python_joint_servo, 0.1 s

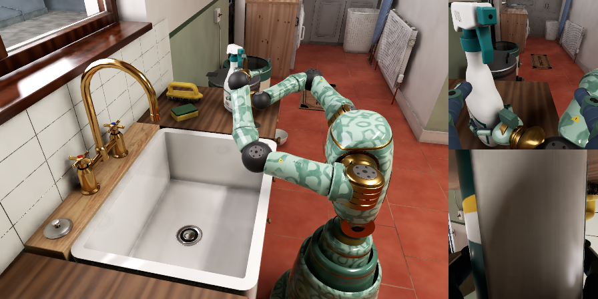R joints 126 68 -118 120 22 -90 8, 488 -354 961, 71 -66 -26, 68 73 0, 50, tips 0 -31 96, 0 30 97. L joints 100 -5 -55 71 -75 45 -113, 418 -245 1118, -3 -99 -14, -100 3 0, 78, tips 0 45 96, 0 -44 97. Torso joints 228. Camera 274 828 1523, 17 -80 -57, -98 -21 0
right.servo_j([2.206, 1.180, -2.058, 2.092, 0.383, -1.579, 0.135])
right.gripper.move(0.050)
right.move_thumb(0.000, -0.031, 0.096)
right.move_index(0.000, 0.030, 0.097)
left.servo_j([1.753, -0.090, -0.953, 1.238, -1.313, 0.784, -1.969])
left.gripper.move(0.078)
left.move_thumb(0.000, 0.045, 0.096)
left.move_index(0.000, -0.044, 0.097)
torso.move(0.228)

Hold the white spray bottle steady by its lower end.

right.servo_j([2.224, 1.272, -2.056, 2.182, 0.352, -1.488, 0.074])
right.gripper.move(0.035)
right.move_thumb(0.000, -0.001, 0.087)
right.move_index(0.000, -0.012, 0.078)
